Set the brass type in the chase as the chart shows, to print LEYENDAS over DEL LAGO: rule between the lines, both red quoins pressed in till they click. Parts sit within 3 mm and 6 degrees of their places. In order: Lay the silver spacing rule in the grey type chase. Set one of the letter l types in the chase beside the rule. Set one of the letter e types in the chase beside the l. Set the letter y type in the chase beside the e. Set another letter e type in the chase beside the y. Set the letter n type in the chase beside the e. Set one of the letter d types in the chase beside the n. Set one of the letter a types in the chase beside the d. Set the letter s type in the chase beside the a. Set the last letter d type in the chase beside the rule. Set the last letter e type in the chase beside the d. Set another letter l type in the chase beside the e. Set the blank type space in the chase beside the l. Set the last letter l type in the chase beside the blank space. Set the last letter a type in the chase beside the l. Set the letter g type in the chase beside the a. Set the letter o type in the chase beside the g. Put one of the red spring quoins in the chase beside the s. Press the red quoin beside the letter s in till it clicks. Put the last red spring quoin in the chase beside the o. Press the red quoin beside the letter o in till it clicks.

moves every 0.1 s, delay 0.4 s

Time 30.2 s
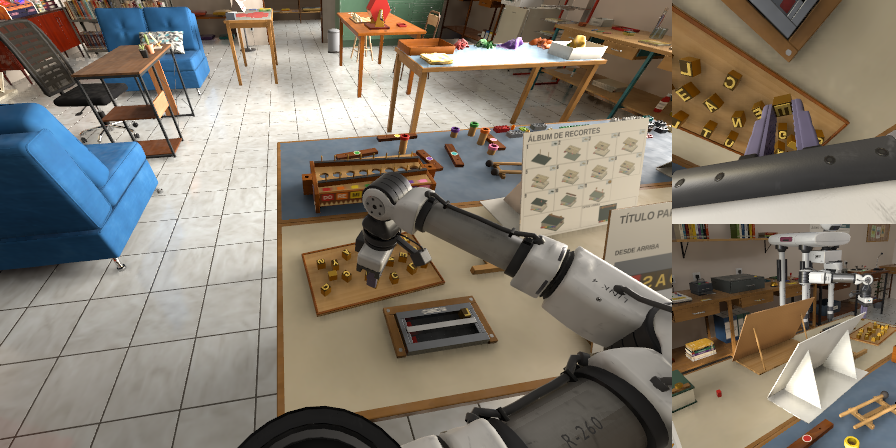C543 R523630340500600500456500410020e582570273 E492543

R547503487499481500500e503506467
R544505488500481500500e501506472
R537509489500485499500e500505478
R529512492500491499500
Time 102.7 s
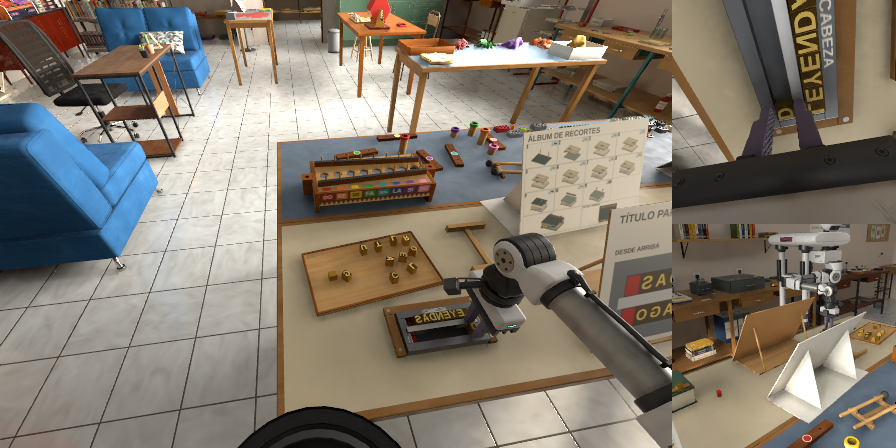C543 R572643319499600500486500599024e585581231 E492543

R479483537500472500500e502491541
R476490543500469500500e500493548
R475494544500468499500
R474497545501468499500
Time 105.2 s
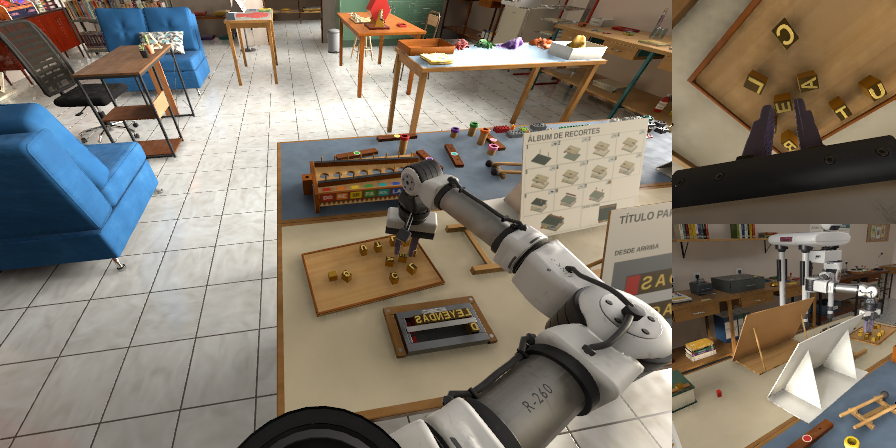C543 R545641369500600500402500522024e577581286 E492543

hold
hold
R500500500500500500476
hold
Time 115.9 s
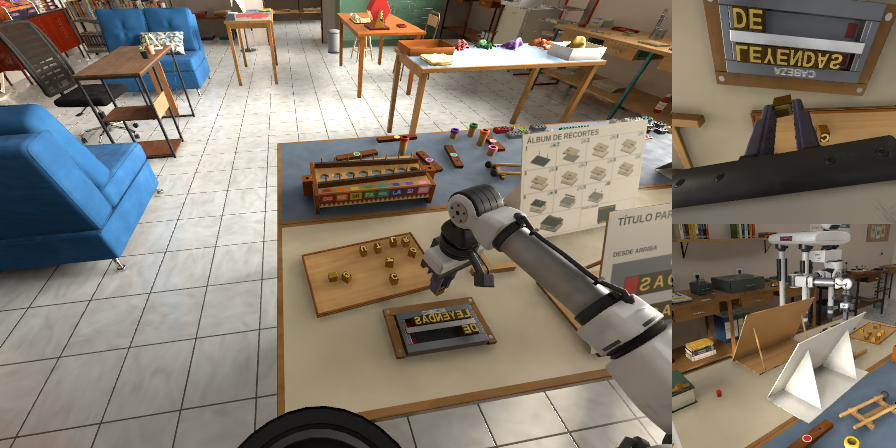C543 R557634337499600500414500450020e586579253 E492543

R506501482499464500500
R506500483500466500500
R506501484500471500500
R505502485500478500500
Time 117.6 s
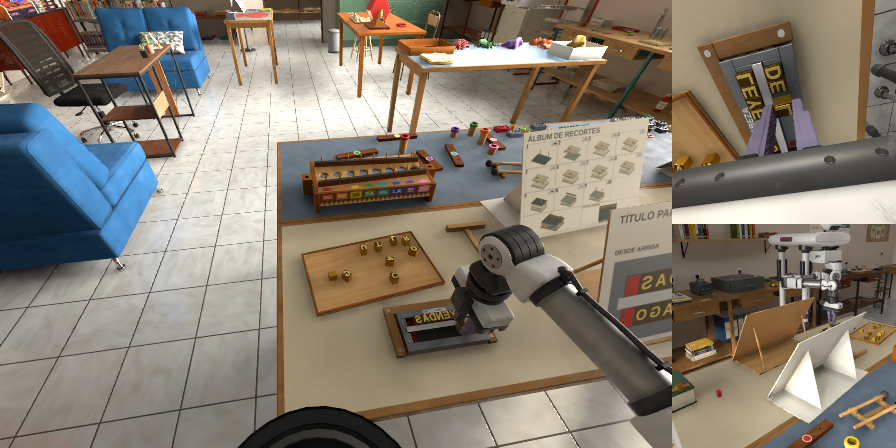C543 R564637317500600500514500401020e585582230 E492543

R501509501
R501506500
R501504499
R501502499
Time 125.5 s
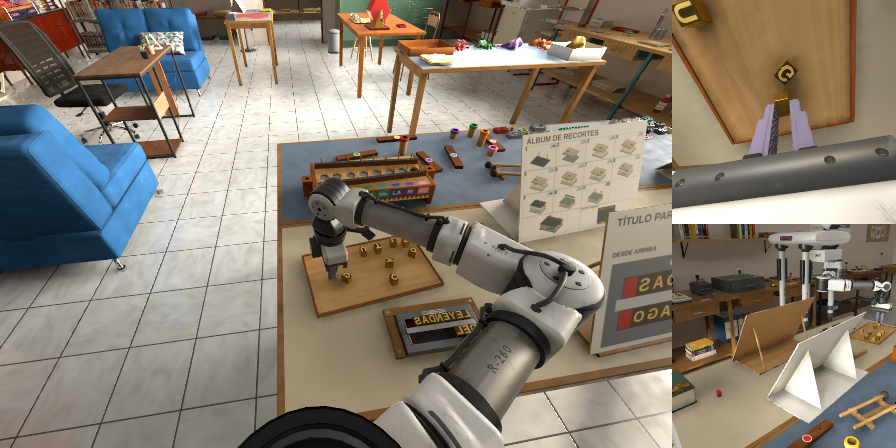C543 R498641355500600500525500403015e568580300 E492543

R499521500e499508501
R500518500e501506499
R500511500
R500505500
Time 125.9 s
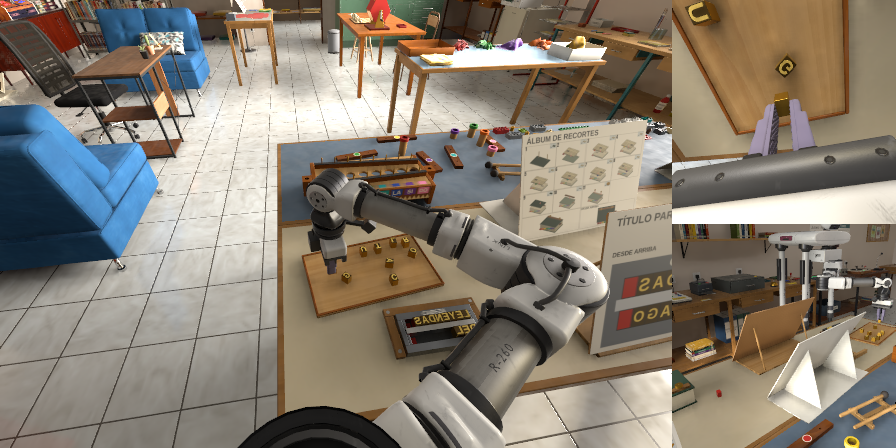C543 R497638355500600500525500403015e568579301 E492543

hold
hold
hold
R500500500500500500510
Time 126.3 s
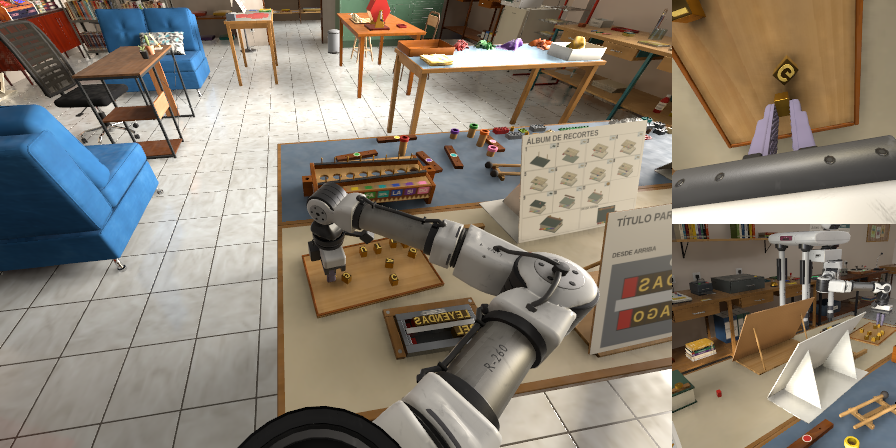C543 R497645355500600500525500403015e567582301 E492543

R500500500500500500509
hold
hold
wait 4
R500494500500503500500
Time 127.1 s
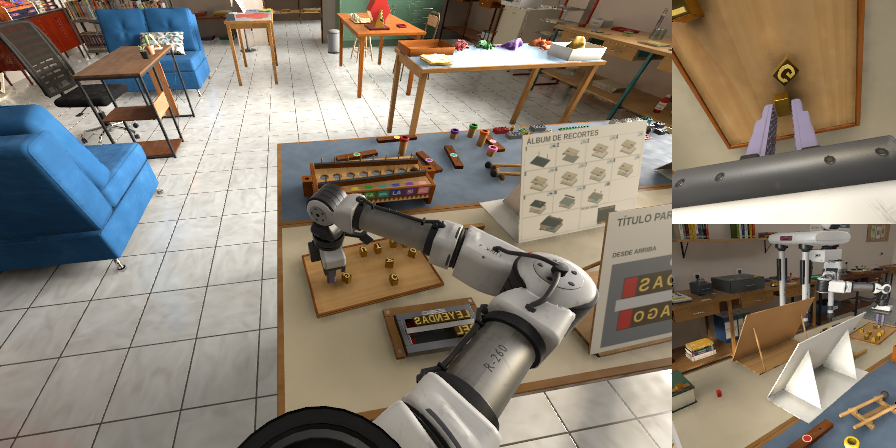C543 R497646355500600500525500403024e567582301 E492543

R500489500500507500500
R500490500500516500500
R500495500500526501500
R500498500500532501500
R501498500500535500500e500499501
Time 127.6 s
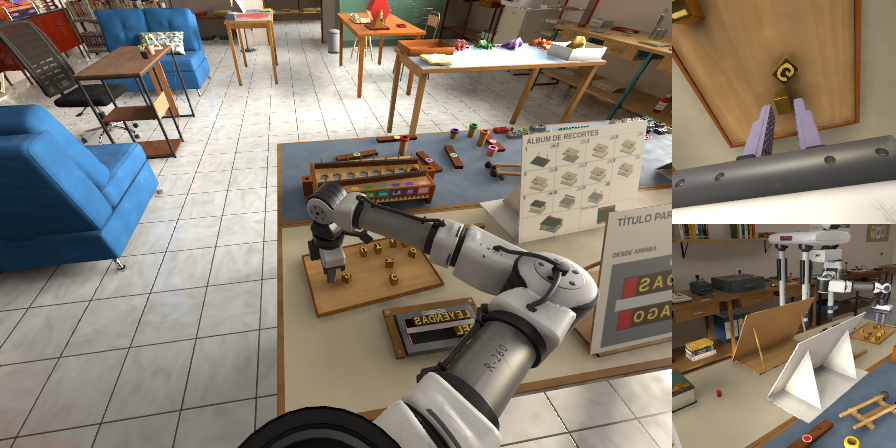C543 R497644355500600500522500402024e567581301 E492543

R501498500500536500500
R500498500499536501500
R500498501500536501500e500498500
R501499501500536500500
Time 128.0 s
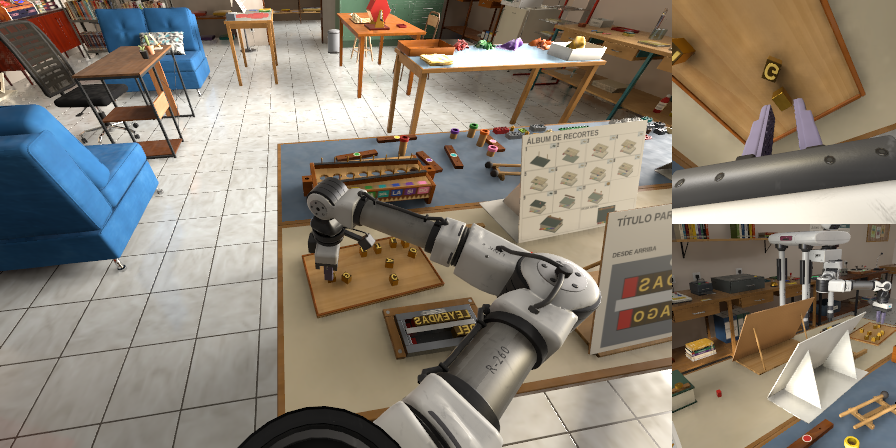C543 R497642355500600500483500401024e568581301 E492543

R501498501500535500500
R501499501500533500500e500500501
R501499501500529500500
R501499501500524501500
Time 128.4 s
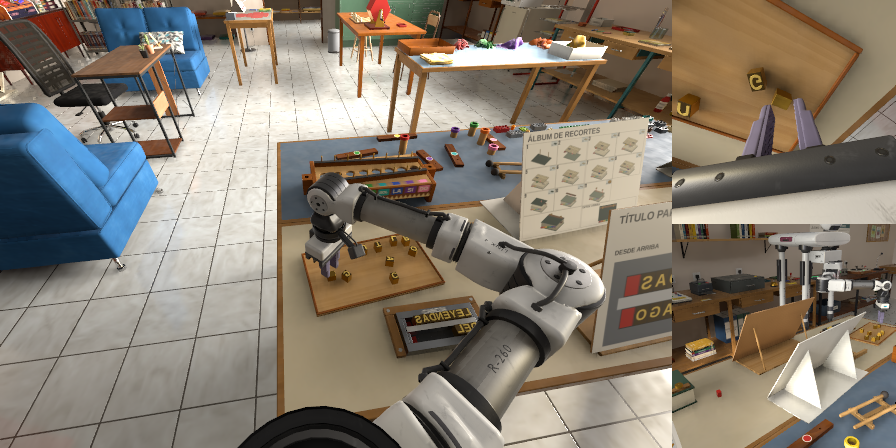C543 R497640355500600500435500424024e568580301 E492543

R501500501500518501500e500499500
R501500501500512500500
R500500500500506500500
R500500500
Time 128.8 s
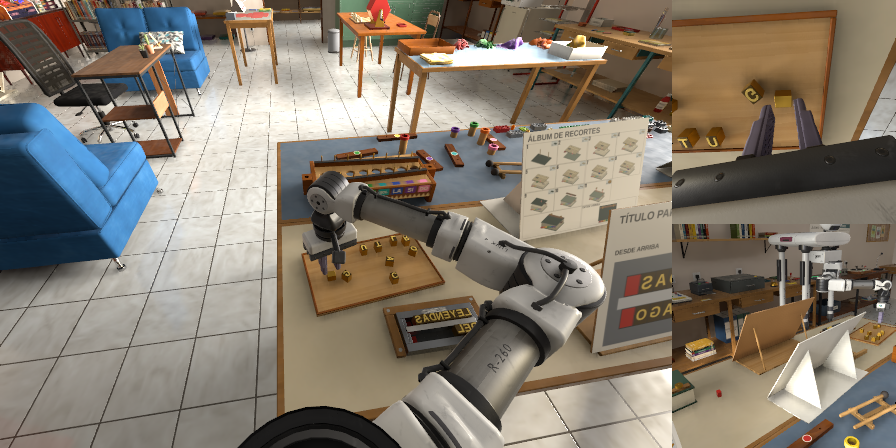C543 R497639356500600500408500461024e568579301 E492543

hold
hold
R500505500
R500511500499499499500
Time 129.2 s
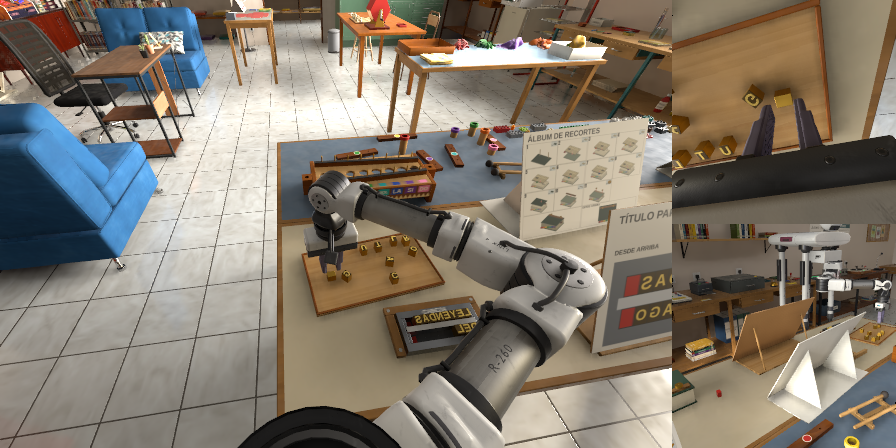C543 R498639356500600500403500476024e568579301 E492543

R499513500
R499512500
R500507500
hold
hold
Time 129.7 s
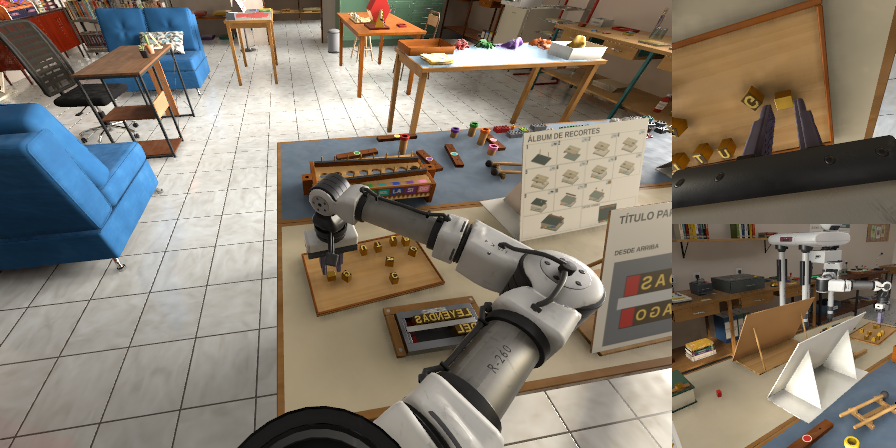C543 R498641356500600500403500475024e568580301 E492543

hold
R500500500500500500476
hold
hold
hold
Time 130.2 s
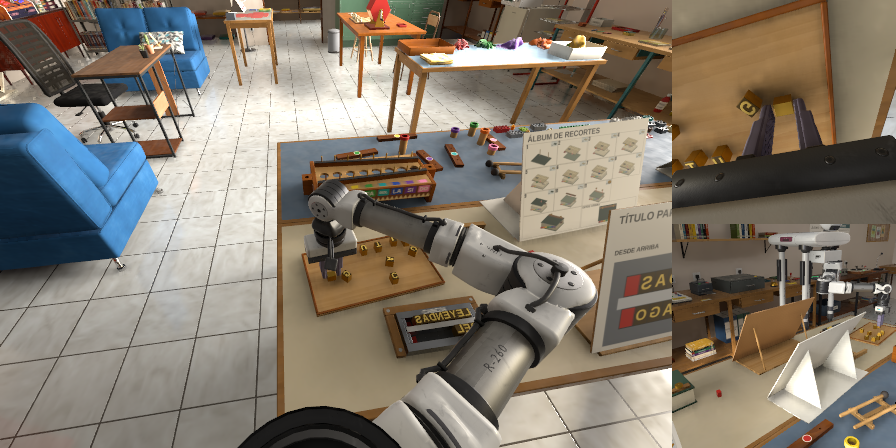C543 R497644356500600499403500475024e567582301 E492543

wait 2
R500495500
R500486500
R502477499e503487498
R504473497500499500500
R513475492500493500500
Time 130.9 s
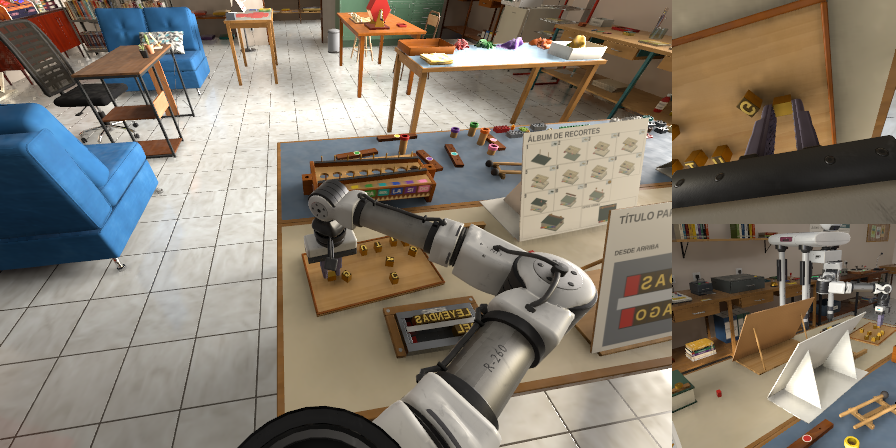C543 R497644356500600499403500475020e567582301 E492543

R526480484500483500500
R538485477500475500500
R545491473500470500500e526498453
R547496472500467500500e524500449
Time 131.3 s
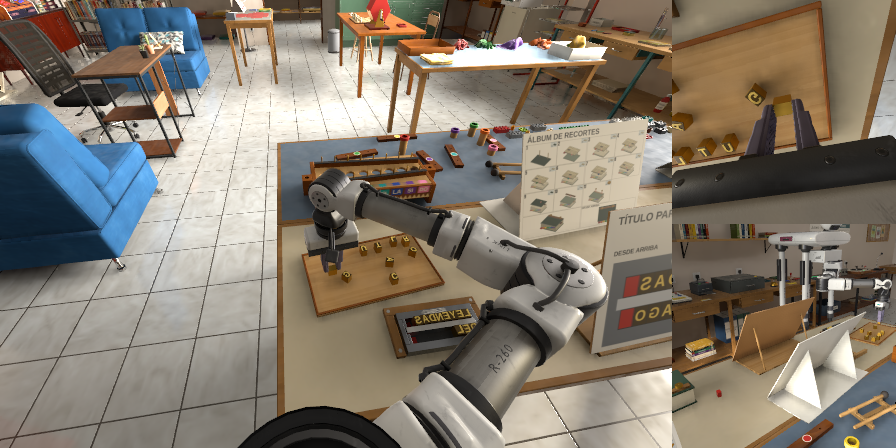C543 R498637356500600500403500474020e568578300 E492543

R548498471500466500500e521503446
R548499470499466499500e518504445
R548500470499466499500e514507445
R548501471499466499500e510505445
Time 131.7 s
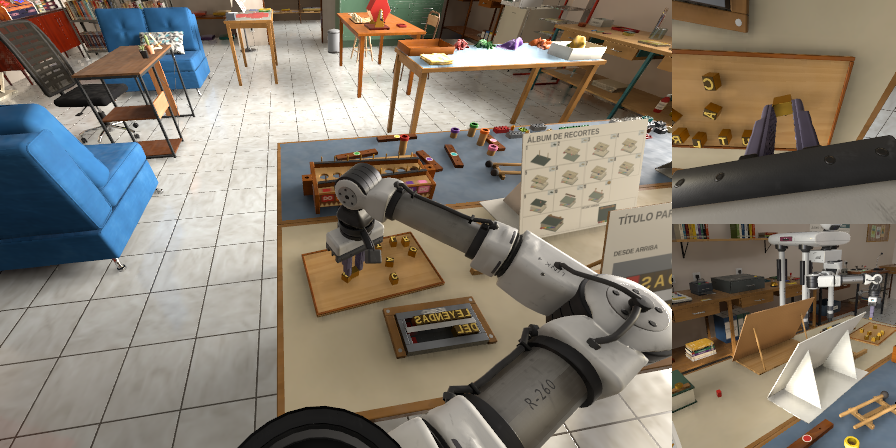C543 R513630346500600500417500444020e577576285 E492543

R548501471500466499500
R547503472500467499500
R544505474500469500500
R536510478499476500500
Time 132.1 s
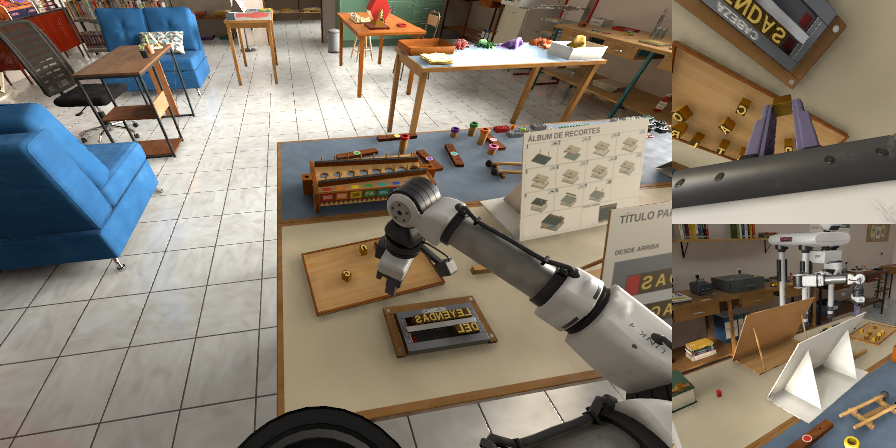C543 R533629333500600500454500411020e585578261 E492543

R525513484499486499500
R515515491500494499500
R507515496
R502511499
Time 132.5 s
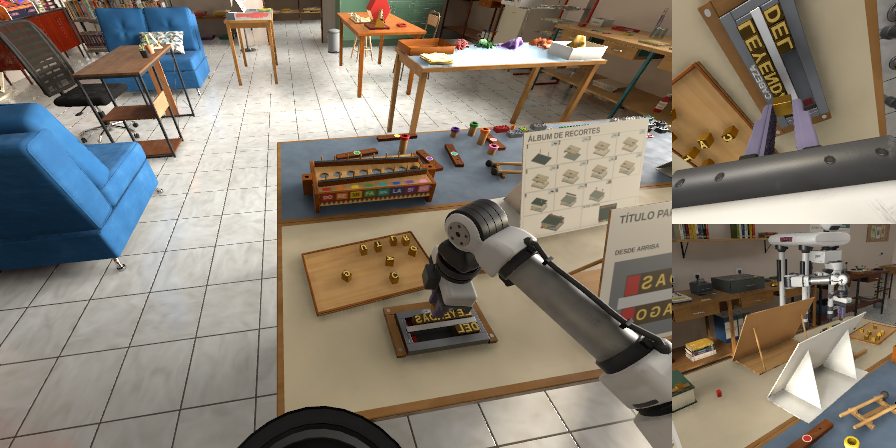C543 R552630321499600500501500400020e586581239 E492543

R500506500e500500499
Re500497501
hold
hold
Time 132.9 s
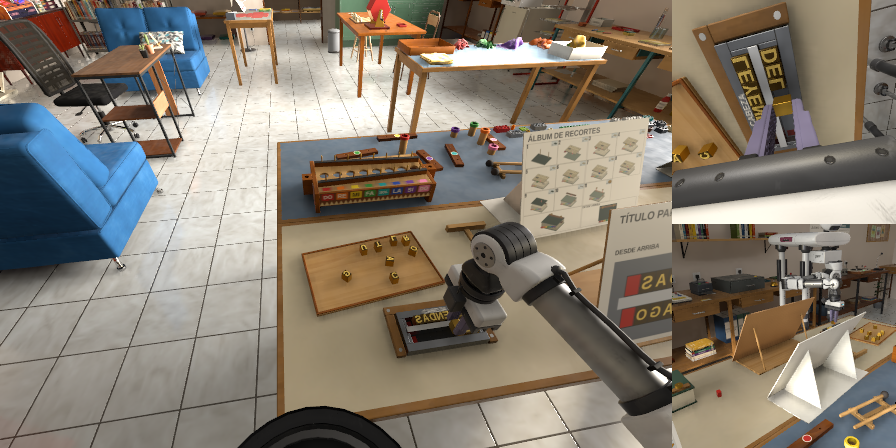C543 R560636316500600500514500401020e585585231 E492543

R499501501
R499504502500499500500
R499508503
R500511503
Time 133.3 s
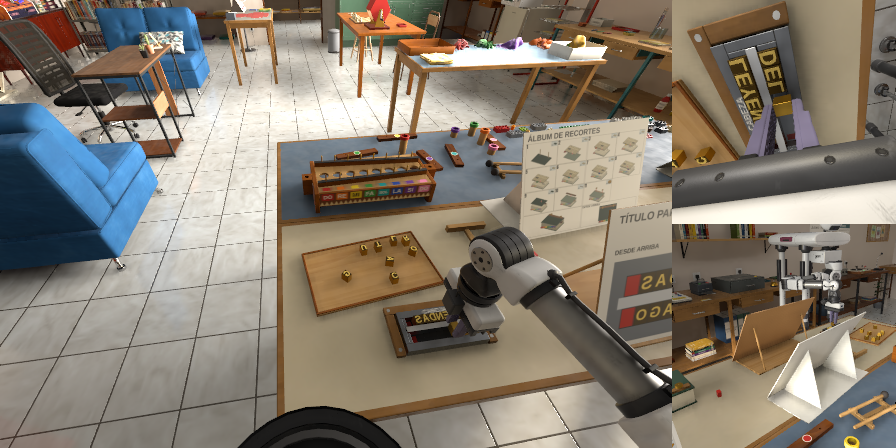C543 R560638316500600500514500401020e585585231 E492543

R501511502
R501508500
R502505500
R502503500
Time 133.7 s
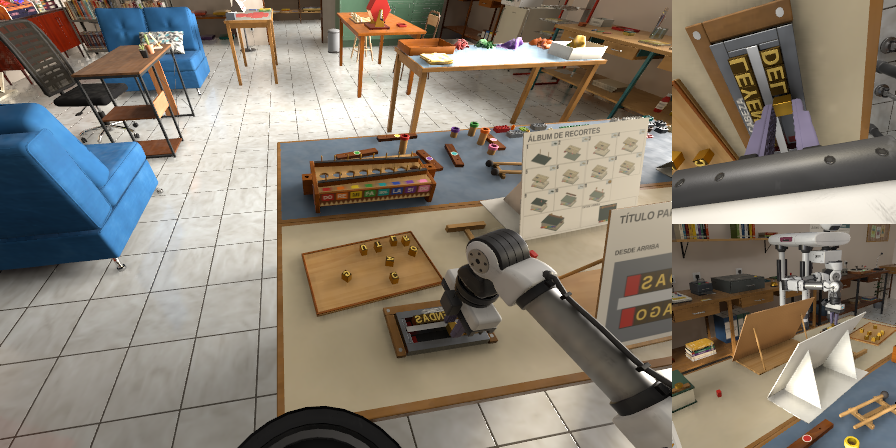C543 R559640317500600500515500401020e585586232 E492543

hold
hold
hold
R500500500500500500510
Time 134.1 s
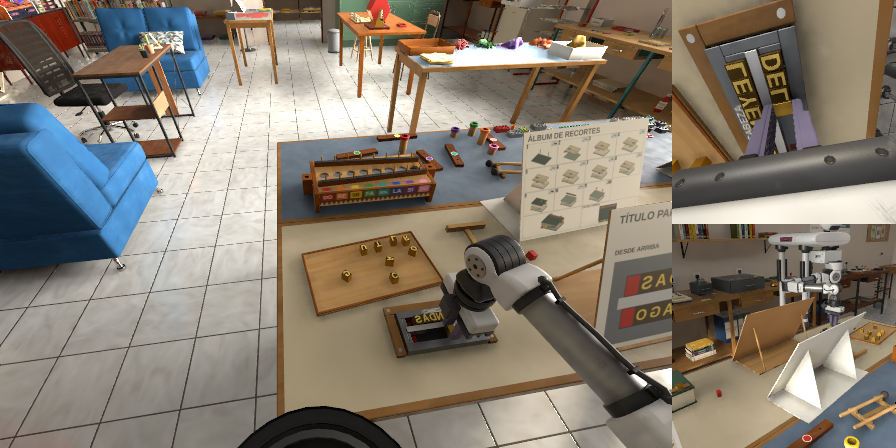C543 R560643318500600500515500401020e585588232 E492543

R500500500500500500504
hold
hold
hold
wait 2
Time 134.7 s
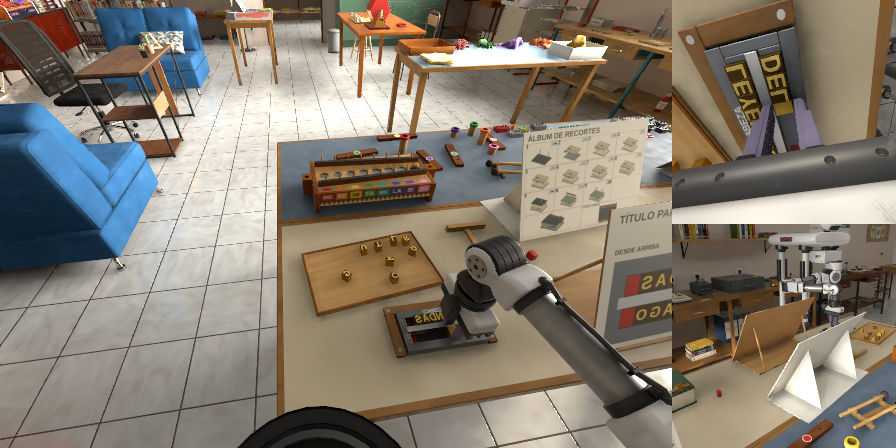C543 R560643317500600500515500401029e585588232 E492543

hold
R499490500
R499479503
R496473512
R492472524e504483529
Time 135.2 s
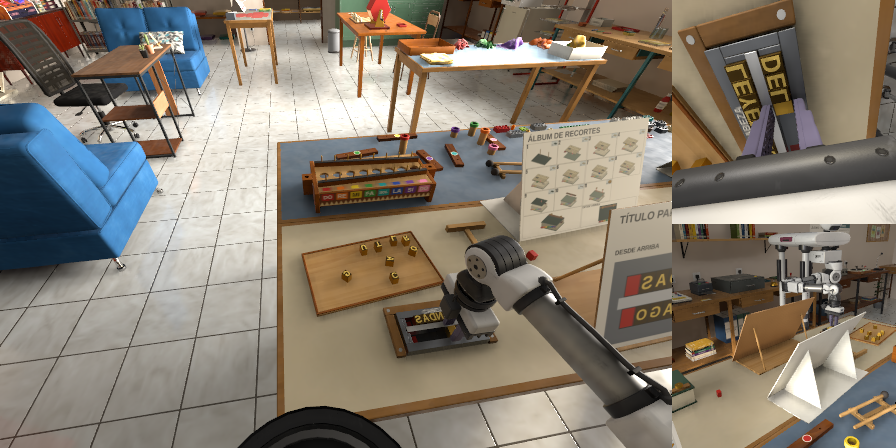C543 R560643318500600500515500401024e585588232 E492543

R488477538e503484544
R485485548e501487553
R483493553e497492558
R483497554e493497558
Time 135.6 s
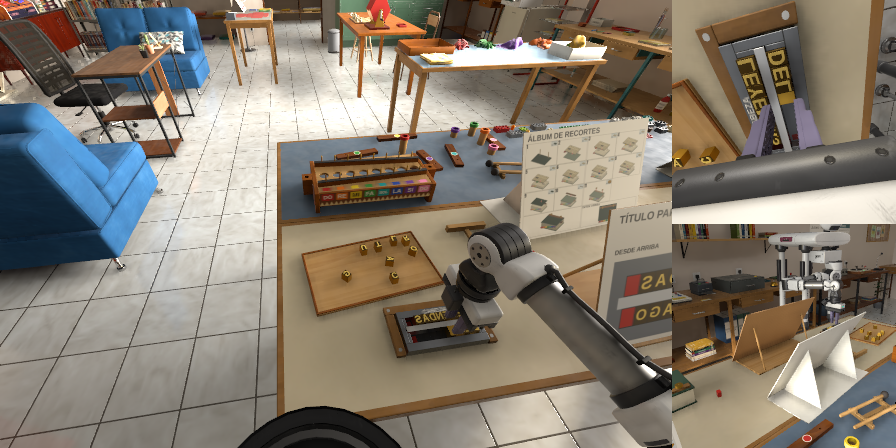C543 R559636320500600500515500401024e585585235 E492543

R483498555e489497555
R482500555e485496554
R482501555
R483503554
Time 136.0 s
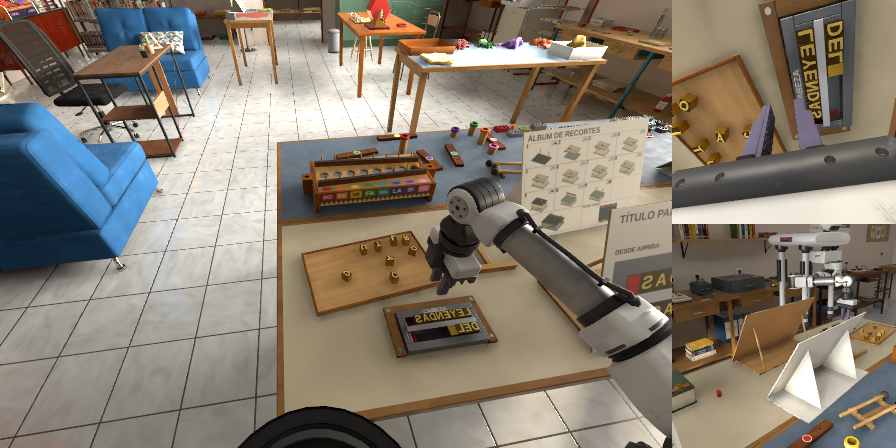C543 R554629339500600500515500401024e586579256 E492543

R485506550501499500500
R487510545e478503540
R490515533e482502529
R494518521
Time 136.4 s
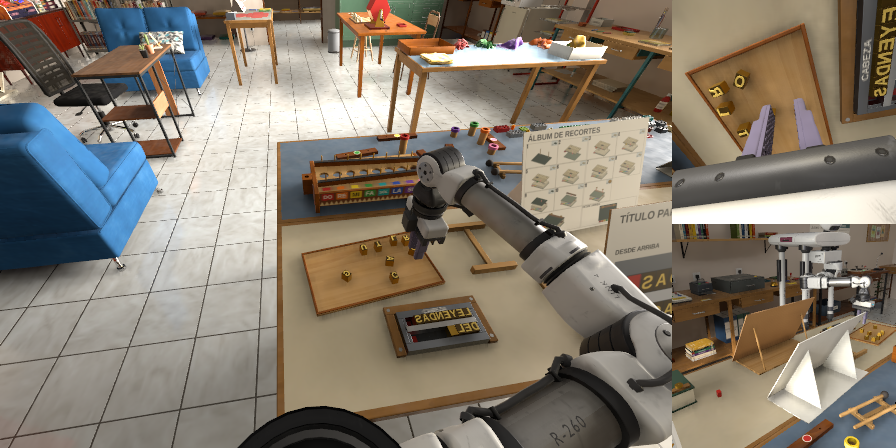C543 R547628362500600499515500401024e580578280 E492543

R498519510
R500516503
R500509500
hold
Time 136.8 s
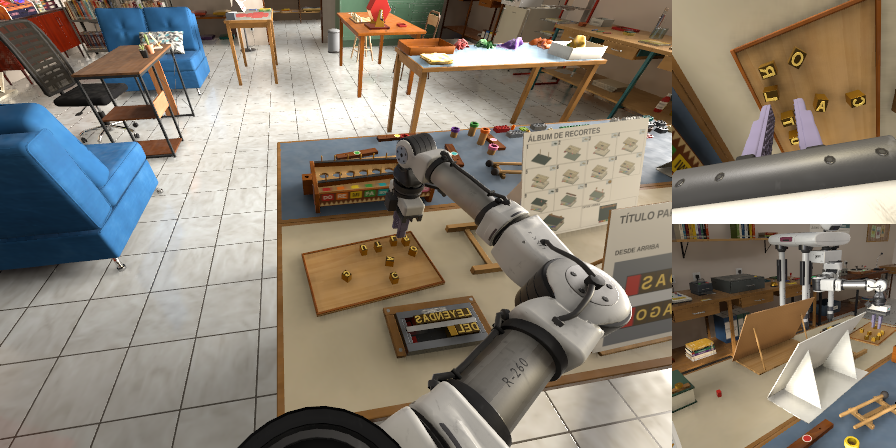C543 R541632381499600500516500401024e570579297 E492543

hold
R502503501500501499500
R503506502499502499500
R503507502499502500500
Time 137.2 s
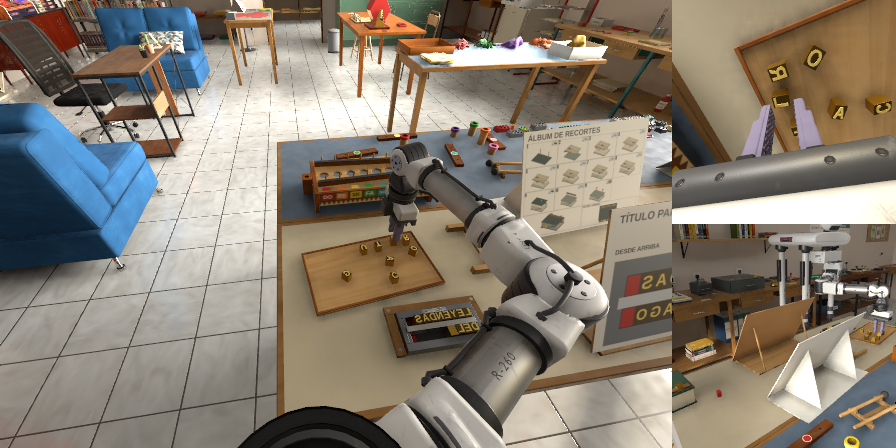C543 R540638384499600500516500401024e569582299 E492543

R503507502500502500500
R502508501
R501509500
R500507500
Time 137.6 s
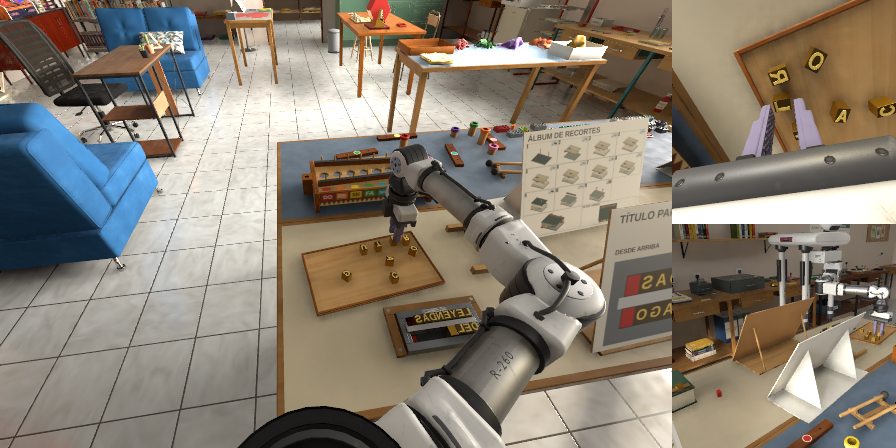C543 R541640384500600500514500401024e569583299 E492543

hold
hold
hold
R500500500500500500476
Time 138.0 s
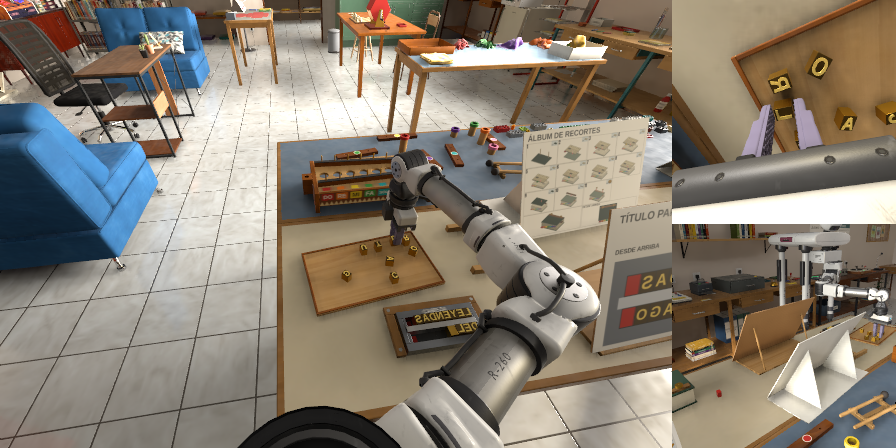C543 R542644385500600500512500401024e568585300 E492543

hold
hold
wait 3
R500494500
R500485500
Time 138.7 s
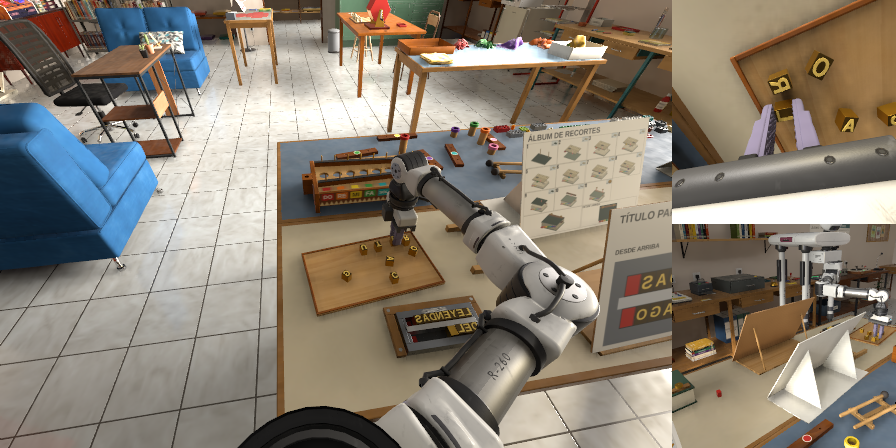C543 R542644385500600500512500401021e568585300 E492543

R501477498500501500500
R501473495500504500500e503485497
R503475488500512500500e508484491
R505482480500522500500e511491485
R506489475500531501500e514496478
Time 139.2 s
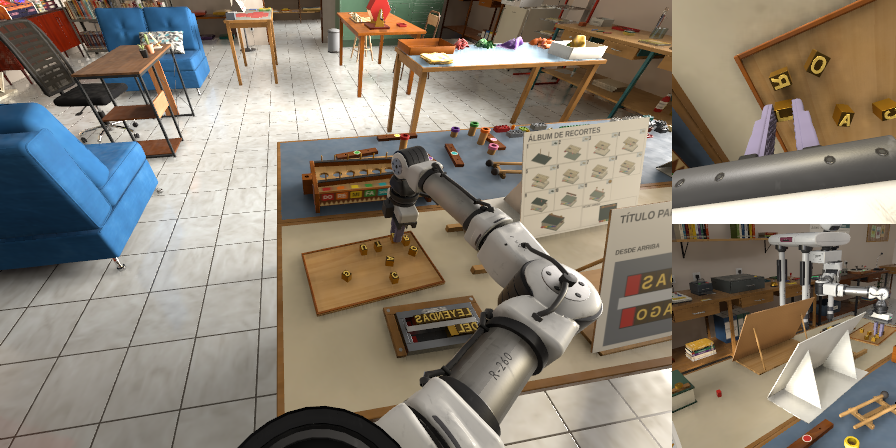C543 R542640385500600500512500401020e568584299 E492543

R506493474500535501500e514496477
R506495474500537501500
R505497473499537501500
R506498473499537501500e511501478
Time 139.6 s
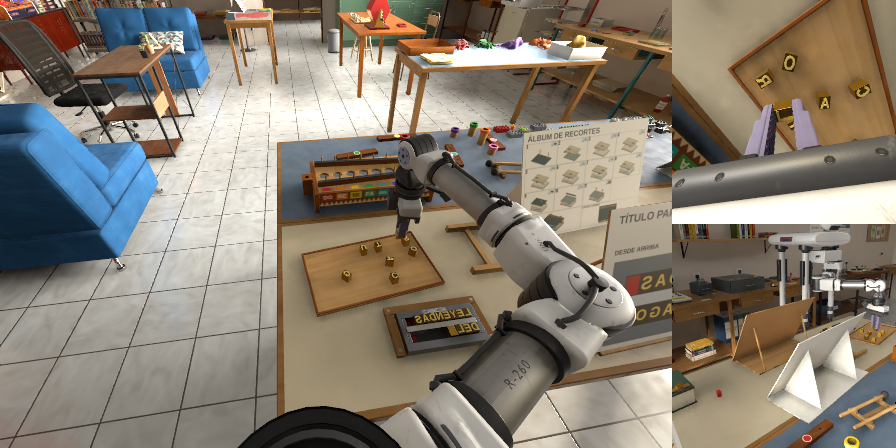C543 R543631378500600500489500401020e572579295 E492543

R506499474499538500500e511497475
R506499474500538500500
R506500473500537500500
R506499473500537501500e508500476
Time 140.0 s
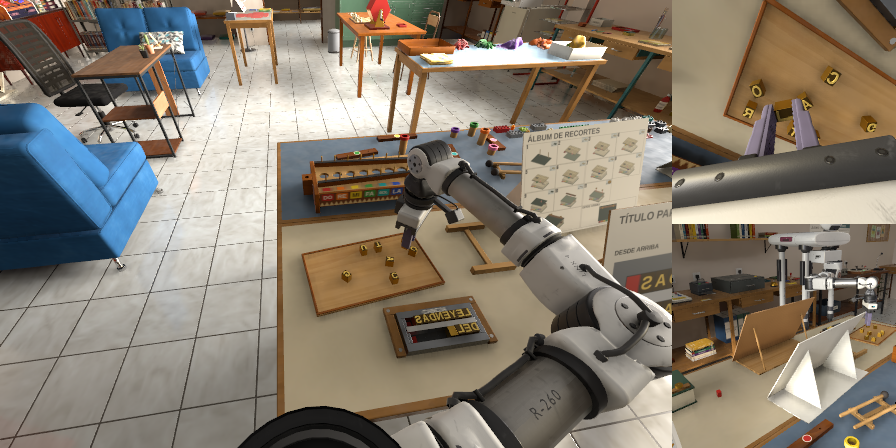C543 R545629367500600500439500421020e577579285 E492543

R506500473500537501500e507499476
R506500474500538500500e507500475
R506500474499538500500e506499474
R506500474500537501500e505498474
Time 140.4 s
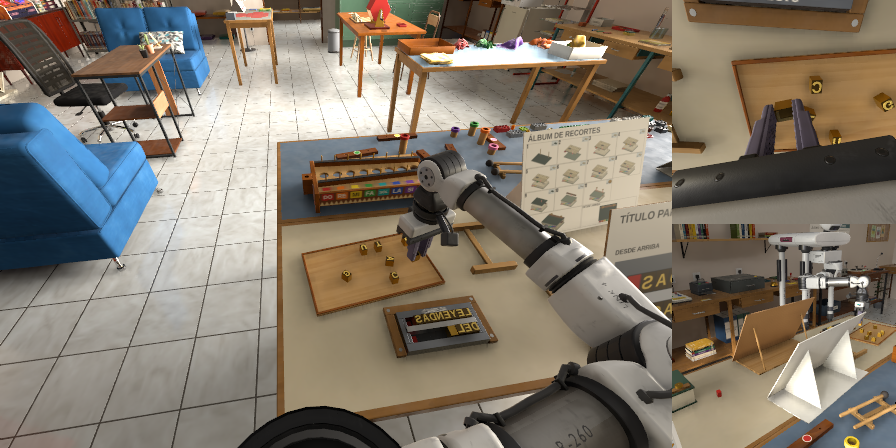C543 R548629355500600500406500465020e582578274 E492543

R506500473500537501500e505500471
R506499473500537501500e504500471
R506500474499537500500e503498473
R506502474499538500500e502498473
